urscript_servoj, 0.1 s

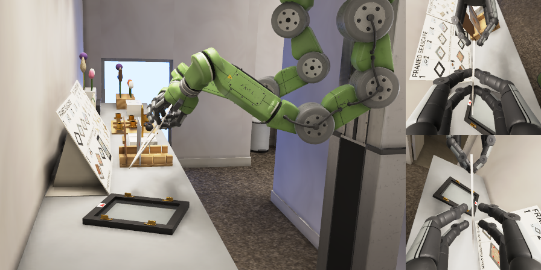R joints 34 -31 77 56 102 -120 13, 505 -222 229, 48 73 -49, 82 -17 54, 18, tips 18 -17 146, 18 17 147, -18 17 147, -18 -16 147. L joints -20 -14 57 80 64 -103 38, 512 -102 256, 31 -67 -67, -82 17 -55, 0, tips 18 6 145, 18 -7 146, -18 -6 146, -18 6 146. Torso joints 770. Base. Camera 748 1174 510, -26 -94 -23, -96 26 4
servoj([0.5972, -0.5362, 1.3518, 0.9765, 1.7801, -2.0912, 0.2256]) # right
rq_move(219) # right
set_thumb([0.018, -0.017, 0.146]) # right
set_index([0.018, 0.017, 0.147]) # right
set_middle([-0.018, 0.017, 0.147]) # right
set_ring([-0.018, -0.016, 0.147]) # right
servoj([-0.3550, -0.2516, 0.9866, 1.4026, 1.1098, -1.7948, 0.6608]) # left
rq_move(255) # left
set_thumb([0.018, 0.006, 0.145]) # left
set_index([0.018, -0.007, 0.146]) # left
set_middle([-0.018, -0.006, 0.146]) # left
set_ring([-0.018, 0.006, 0.146]) # left
set_torso([0.770])
set_base([0.000, 0.000, 0.0000])

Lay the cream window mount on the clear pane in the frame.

servoj([0.6451, -0.5088, 1.4080, 0.9325, 1.8012, -2.2104, 0.3047]) # right
rq_move(218) # right
set_index([0.018, 0.016, 0.146]) # right
set_ring([-0.018, -0.017, 0.146]) # right
servoj([-0.3143, -0.2732, 0.9738, 1.4272, 1.1180, -1.7893, 0.5907]) # left
set_thumb([0.018, -0.016, 0.132]) # left
set_index([0.018, 0.026, 0.123]) # left
set_middle([-0.018, 0.026, 0.124]) # left
set_ring([-0.018, -0.027, 0.123]) # left
set_base([0.000, 0.000, 0.0001])
